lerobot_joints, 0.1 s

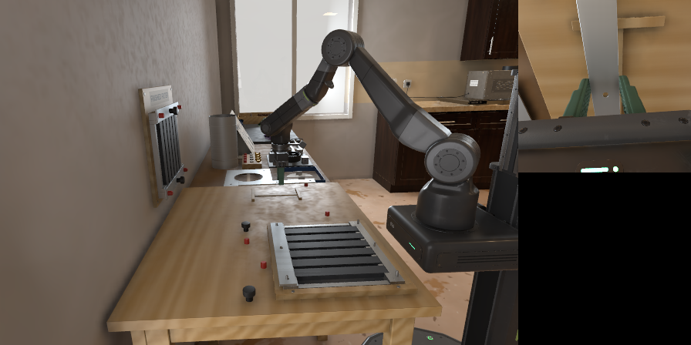R joints 38 54 71 0 54 140, 482 -413 58, 0 0 -100, -3 100 0, 37. Torso joints 459. Base. Camera 591 824 464, -2 -96 -29, -100 3 -3
{"j1.pos": 38.0, "j2.pos": 54.1, "j3.pos": 71.2, "j4.pos": -0.1, "j5.pos": 54.2, "j6.pos": 140.3, "grip.pos": 34, "t1.pos": 458.9, "forward.pos": 0.0, "left.pos": 0.0, "turn_left.pos": 0.0}

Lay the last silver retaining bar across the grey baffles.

{"j1.pos": 36.1, "j2.pos": 50.0, "j3.pos": 79.5, "j4.pos": -0.1, "j5.pos": 50.2, "j6.pos": 134.7, "grip.pos": 0, "t1.pos": 458.9, "forward.pos": 0.0, "left.pos": 0.1, "turn_left.pos": 0.0}
